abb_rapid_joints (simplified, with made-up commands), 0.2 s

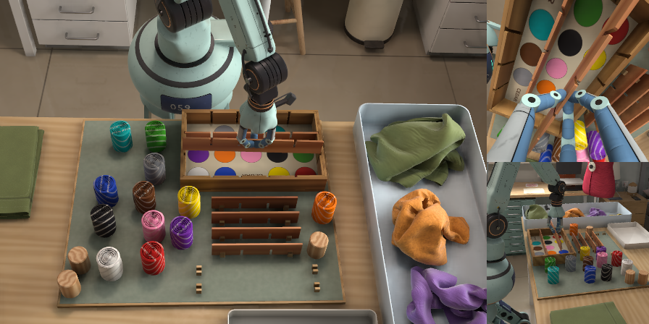R joints -28 8 124 -8 42 36, 311 164 943, -2 -3 -100, 100 -4 -2, 0, tips 0 -11 146, 4 4 145, -6 4 144. Torso joints 241. Base. Camera 1279 6 2206, -58 8 -81, 7 100 5
MoveAbsJ [-27.6,7.6,124.1,-7.7,42.3,35.5], v10, fine, tool0;
g_MoveTo 0.2;
Set_thumb [0.0,-10.9,145.9];
Set_index [4.3,4.2,145.4];
Set_middle [-6.0,4.3,144.5];
Set_torso [241.4];
Set_base [0.0,0.0,0.0];

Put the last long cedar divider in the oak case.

MoveAbsJ [-27.6,7.8,124.2,-7.8,42.0,35.5], v10, fine, tool0;
g_MoveTo 15.4;
Set_thumb [0.0,9.4,133.8];
Set_index [-17.9,-10.4,126.3];
Set_middle [15.8,-9.0,126.6];
